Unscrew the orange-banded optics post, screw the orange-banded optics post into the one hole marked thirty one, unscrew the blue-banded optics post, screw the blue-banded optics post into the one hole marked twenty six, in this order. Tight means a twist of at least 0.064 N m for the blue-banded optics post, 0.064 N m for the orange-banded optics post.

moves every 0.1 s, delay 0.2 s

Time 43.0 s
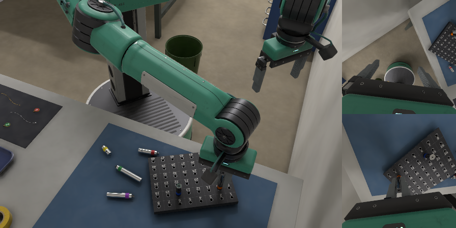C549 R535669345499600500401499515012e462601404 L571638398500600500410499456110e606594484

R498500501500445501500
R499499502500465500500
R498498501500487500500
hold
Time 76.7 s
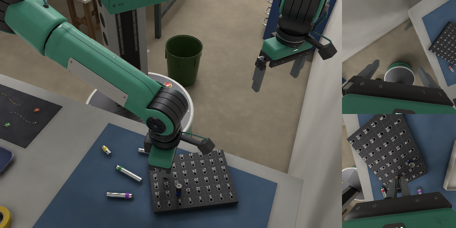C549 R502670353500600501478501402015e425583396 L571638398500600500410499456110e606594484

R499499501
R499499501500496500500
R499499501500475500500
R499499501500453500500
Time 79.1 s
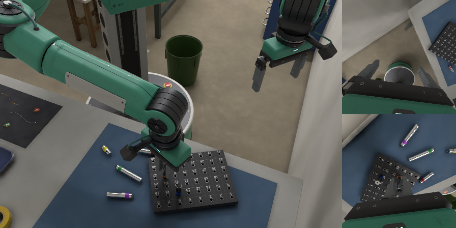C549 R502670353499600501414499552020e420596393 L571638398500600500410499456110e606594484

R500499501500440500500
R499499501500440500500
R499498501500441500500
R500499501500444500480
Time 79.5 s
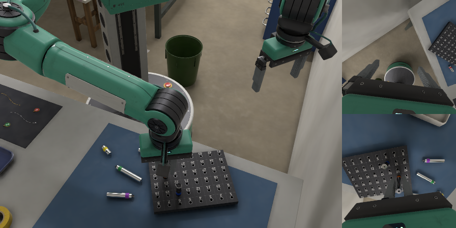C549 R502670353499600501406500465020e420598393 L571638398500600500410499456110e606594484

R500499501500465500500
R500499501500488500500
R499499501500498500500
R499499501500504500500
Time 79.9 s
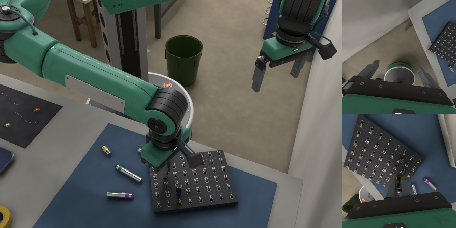C549 R503670353500600501438500422012e419599393 L571638398500600500410499456110e606594484

R499499501500525500500e505497500
R499499501500547500500
R499499501500558500500
R499499501500560500500
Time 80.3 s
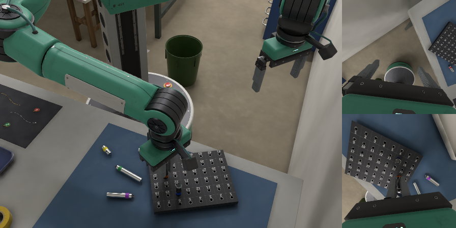C549 R503670353500600501414500449012e419598393 L571638398500600500410499456110e606594484

R499499501500560500500
R499499501500561500500e506496500
R499499501500559500500
R499499501500559500500
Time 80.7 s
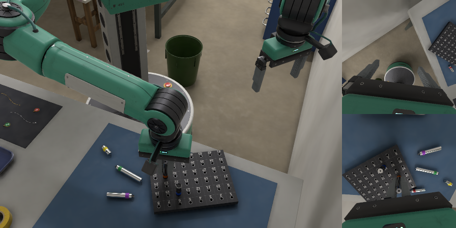C549 R502670353500600501407499536012e420597393 L571638398500600500410499456110e606594484

R499499501500560500500
R499499501500559500500
R499499501500560500500e507495500
R499499501500560500500
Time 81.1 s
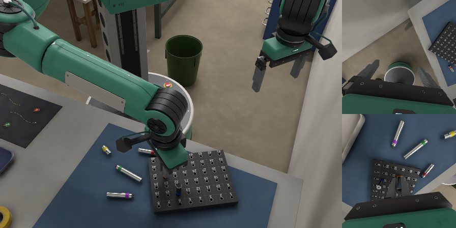C549 R502670353500600501469499595012e420595393 L571638398500600500410499456110e606594484

R500499501500560500500
R500499501500560500500
R499499501500559500500
R499499501500560500500e505495501
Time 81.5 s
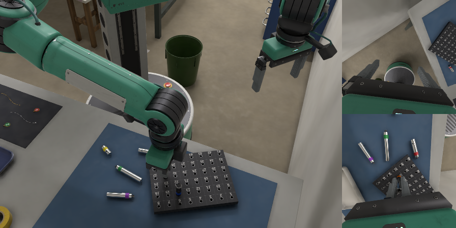C549 R502670353500600501555499584012e421593394 L571638398500600500410499456110e606594484

R499499501500560500500
R500499501500561500500
R500499501501560500500
R500499500500560500500e508495501
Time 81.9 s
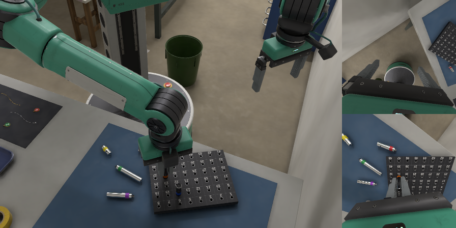C549 R502670353499600501600500510013e422590394 L571638398500600500410499456110e606594484

R500499500500561500500
R500499501500560500500
R500499502500560500500
R500499501500559500500
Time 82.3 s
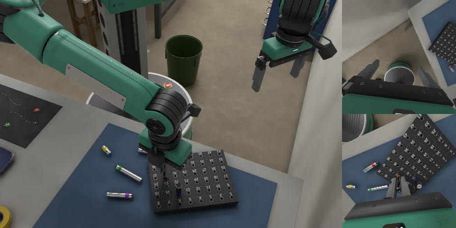C549 R502670353500600501570501428013e423587395 L571638398500600500410499456110e606594484

R500499501500554500500e508493502
R500499501500544500500
R500499501500533500500
R500499501500523500500
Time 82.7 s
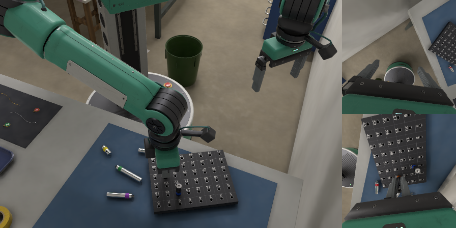C549 R502670353500600501500501400013e425584395 L571638398500600500410499456110e606594484

R500499501500513500500
hold
hold
hold
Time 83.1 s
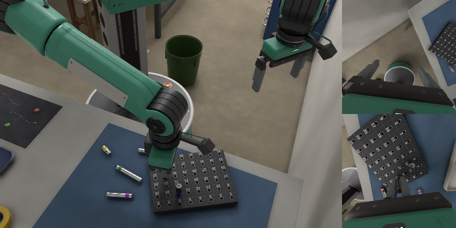C549 R503670353500600501478501402012e425583395 L571638398500600500410499456110e606594484

hold
R499499501
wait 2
R499499501500500500516
hold
R499499501
hold
R499495501
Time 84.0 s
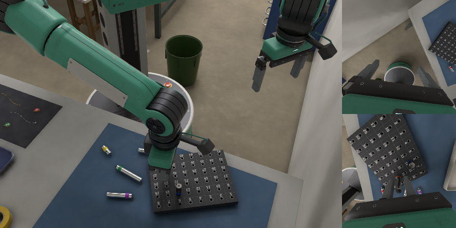C549 R502670353500600501478501402028e425583395 L571638398500600500410499456110e606594484

R499487501500498500500
R500476501500497500500
R500465501500496500500
R501458501500496500500
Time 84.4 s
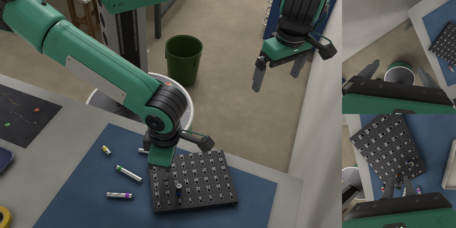C549 R502665353500600501480501402028e424580396 L571638398500600500410499456110e606594484

R504455500500497500500
R512462495500497500500
R523474487500497500500
R523493480500497500500
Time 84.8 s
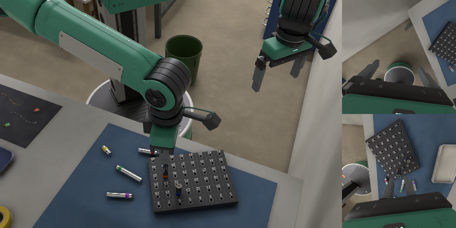C549 R505648352500600501486501401028e425573398 L571638398500600500410500456110e606594484

R510513475499497500500
R499525478499496500500
R497530489499496500500
R498528498499497500500
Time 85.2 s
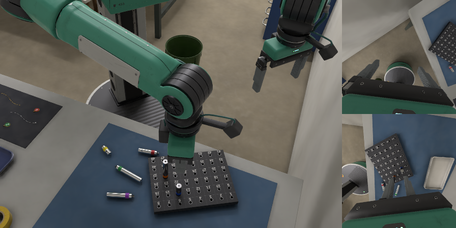C549 R511651342500600501491501400028e436580398 L571638398500600500410499456110e606594484

R499522502500497500500
R499515501500497500500
R500509501499497500500
R500504501499497500500
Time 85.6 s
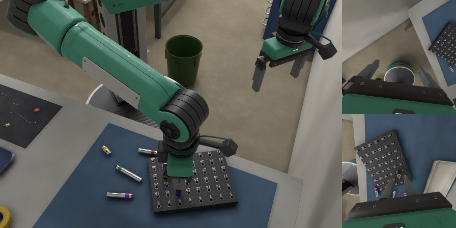C549 R510661342500600501495501400028e437586397 L571638398500600500410499456110e606594484

R499502501
hold
hold
hold
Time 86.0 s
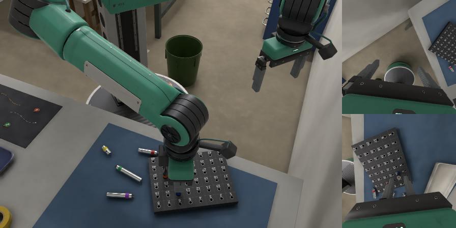C549 R510663341500600500498500400028e437587396 L571638398500600500410499456110e606594484

R499506502500506500500
R499514502500511500500
R499519502500512500500
R500518501500513500500
R500512501500513500500
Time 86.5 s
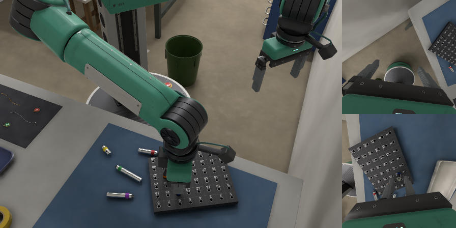C549 R510667342499600501488501401028e438589396 L571638398500600500410499456110e606594484

R499507502500512500500
R499503501500507500500
R499501501
hold
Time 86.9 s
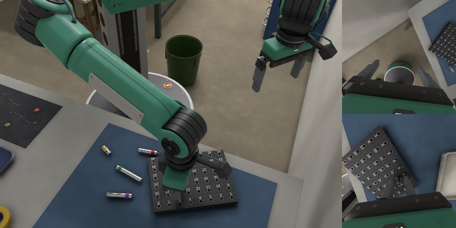C549 R510673342499600501470501405028e439591396 L571638398500600500410499456110e606594484

hold
hold
R499499501500500500472
R500499501
hold
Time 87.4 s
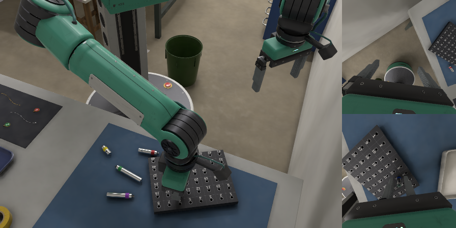C549 R510673342499600501470501405022e439591396 L571638398500600500410499456110e606594484

hold
R500499501500487499500
R500499501500464499500
R500499501500447500500
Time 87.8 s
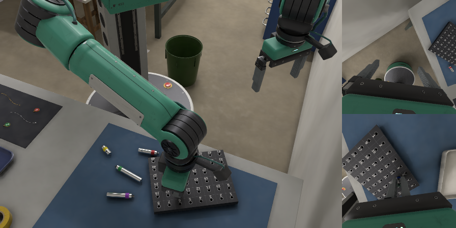C549 R510673342499600501476501403012e439592396 L571638398500600500410499456110e606594484

R500499501500441500500e503506501
R500499501500441499500
R500499501500441500500
R500499502500441500500
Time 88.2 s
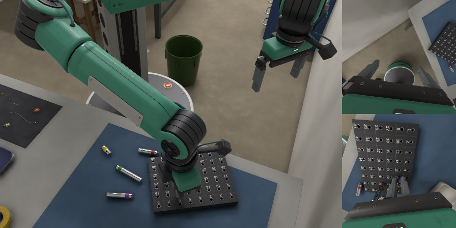C549 R510673342500600501556501417012e438593396 L571638398500600500410499456110e606594484

R499499502500440499500
R499499502501440499500
R499499502501441500500
R499499502500441500500
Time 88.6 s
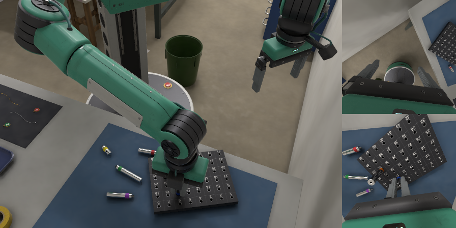C549 R511673342500600501600501492012e437596395 L571638398500600500410499456110e606594484

R499499502501442500500
R499499502501441500500
R499499502500440500500
R499499502500441500500
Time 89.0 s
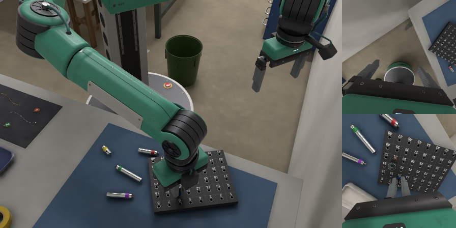C549 R511673342499600501570500572012e436598395 L571638398500600500410499456110e606594484

R499499502501440500500e506504501
R498499501501441500500
R498499501501441500500
R498499501501440500500
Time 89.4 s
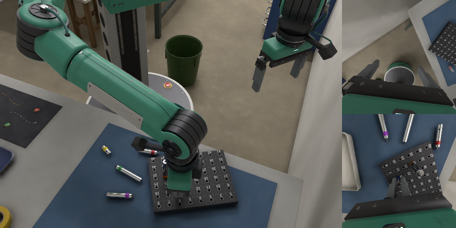C549 R511673342499600501489499599012e436599395 L571638398500600500410499456110e606593484

R498499501501441500500
R498499501501441500500
R499499501501441500500
R499499501501440500500
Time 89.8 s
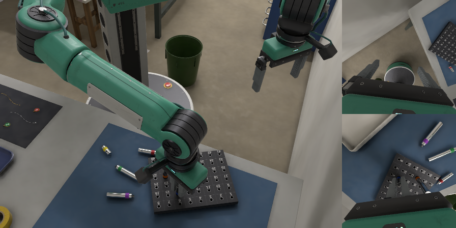C549 R511673342499600501416499554012e435601395 L571638398500600500410499456110e606593484

R499499501500441500500
R499499501500442500500
R499499501501441500500
R499499501500454500500
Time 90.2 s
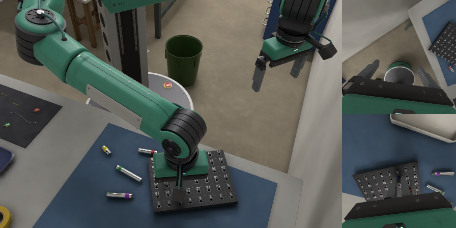C549 R511673342500600501405500468012e435602395 L571638398500600500410499456110e606593484

R499499501500478500500
hold
hold
R499499501500500500510
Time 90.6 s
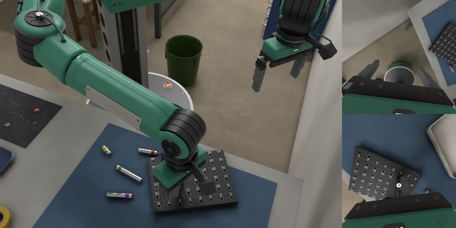C549 R511673342500600501427500432012e434603395 L571638398500600500410499456110e606593484

R499499501500500500508
hold
hold
R500499501500504500500
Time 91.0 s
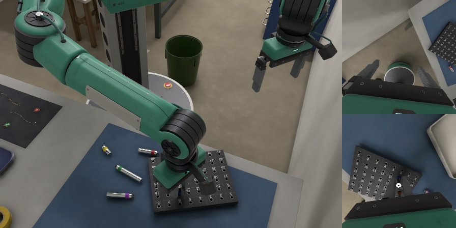C549 R510673342500600501427500432020e434603395 L571638398500600500410499456110e606593484

R499499501500525500500e507498501 Le498501498
R499499502500547500500
R500498502500557500500
R499498501500560500500
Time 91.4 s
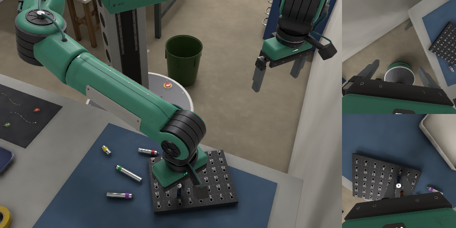C549 R510673342499600501407500462020e435602395 L571638398500600500410499456110e606593484

R499499501500559501500
R499499501500560501500
R500499502499559500500
R500499501499559500500
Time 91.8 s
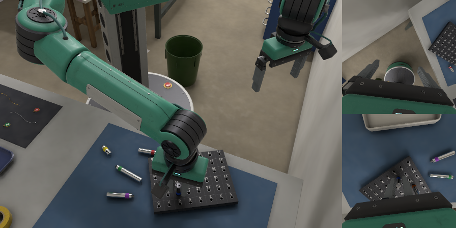C549 R510673342499600502413498549020e436601395 L571638398500600500410499456110e606593484

R499499501500560500500e507497501 Le498500498
R499499501500559500500 Le498503497
R500498501499559500500
R500498502499559500500
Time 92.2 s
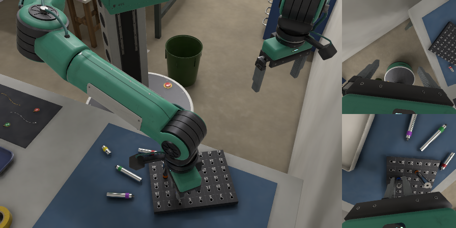C549 R510673342499600502483498599020e436599395 L571638398500600500410500456110e606593484

R499499502500559500500
R499499501500558500500
R500499501500559500500
R500499501500560500500
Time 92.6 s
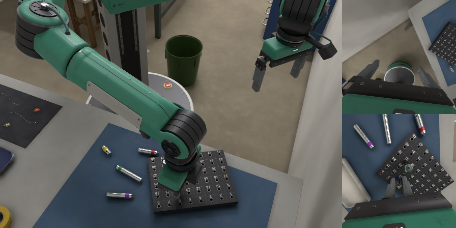C549 R510673342499600502565499576020e436598395 L571638398500600500410499456110e606594484

R499499501500559501500
R499498501499558501500
R499498501499559500500e506495501
R499498501500559500500
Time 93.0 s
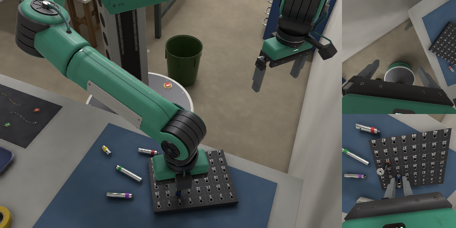C549 R511673342499600501600501497020e437596395 L571638398500600500410499456110e606594484

R499499501500560500500
R500499501500559500500
R500499501500559500500
R499499501500555500480
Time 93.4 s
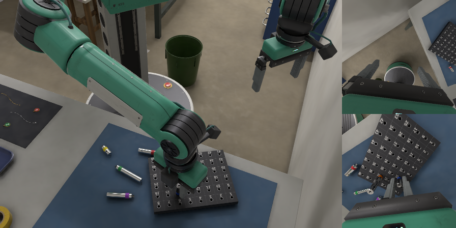C549 R510673342500600501561501420020e437594396 L571638398500600500410499456110e606594484

R499499501500534500500
R499499502500512500500
R499499501500502500500
R499499501500496500500
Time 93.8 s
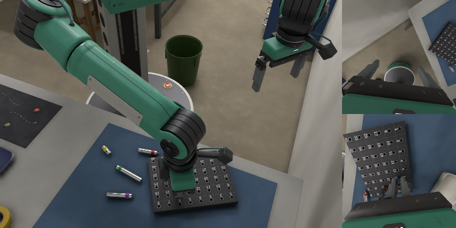C549 R510673342500600501512501401012e438593396 L571638398500600500410499456110e606594484

R499499501500475500500
R499499502500453500500
R499499502500442500500
R499499502500441500500
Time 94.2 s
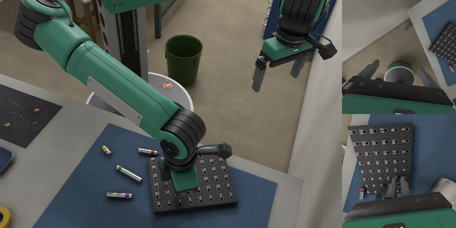C549 R510673342500600501546501411012e437594396 L571638398500600500410499456110e606594484

R499499502500440500500e505506500
R499499502500440500500
R499499502500440500500
R499499502500440500500
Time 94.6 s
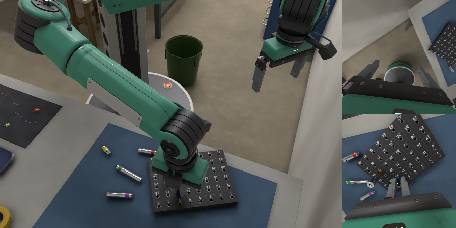C549 R511673342500600501598500480012e437595395 L571638398500600500410499456110e606594484

R499499502500440500500
R499499502500440500500
R499499502501441500500
R498499502501441500500
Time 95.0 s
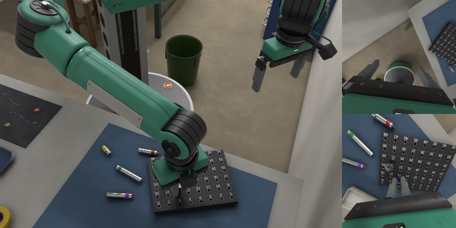C549 R511673342499600501576500565012e436598395 L571638398500600500410499456110e606594484

R498499502500440500500
R498499502500440500500
R498499502501440500500
R498499502501440500500
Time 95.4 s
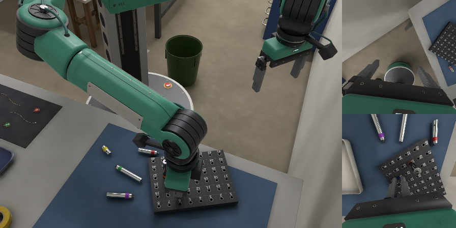C549 R511673342499600501498499600012e436599395 L571638398500600500410499456110e606594484

R498499501501440500500e505503501 Le498501498
R498499501501440500500
R498499501501439500500
R498499501500440500500
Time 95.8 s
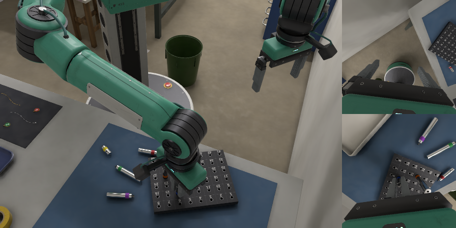C549 R511672342499600501420499560012e435600395 L571638398500600500410499456110e606593484

R498499501500441500500
R499499501501440500500
R499499501501440500500
R499499501500445500500
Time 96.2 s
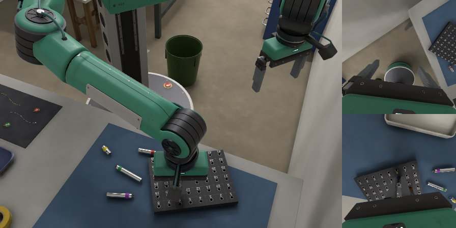C549 R511672342500600501403500474012e435602395 L571638398500600500410499456110e606593484

R499499501500465500500
R499499501500487500500
hold
hold
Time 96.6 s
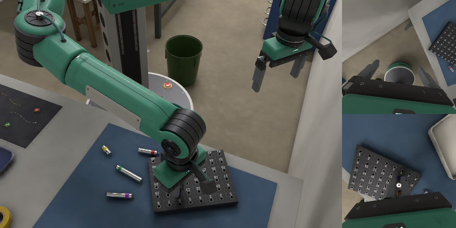C549 R511672342500600501429500429012e434603395 L571638398500600500410499456110e606593484

R499499501500500500510
R499499501500500500508
hold
hold
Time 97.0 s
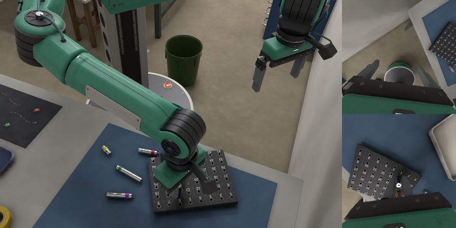C549 R510672342500600501430500429020e434603395 L571638398500600500410499456110e606593484

R499499501500504500500
R499499501500525500500
R499499502500547501500e507498501
R500499502500557501500
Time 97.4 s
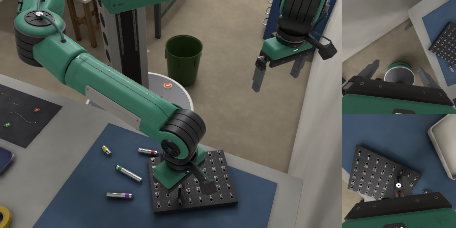C549 R510673342500600501419500441020e434603395 L571638398500600500410499456110e606593484

R500498501499559500500
R500499501499560500500
R499498501500560500500
R499499502500561500500
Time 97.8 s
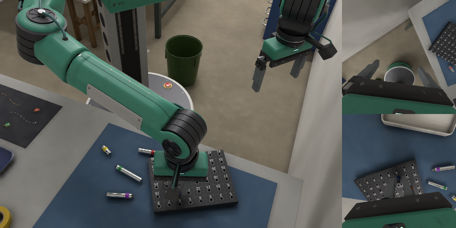C549 R510672342499600501401499512020e435601395 L571638398500600500410499456110e606593484

R499499501499559500500e505497502
R500499501499559500500
R500498502500561500500
R500498502500560500500
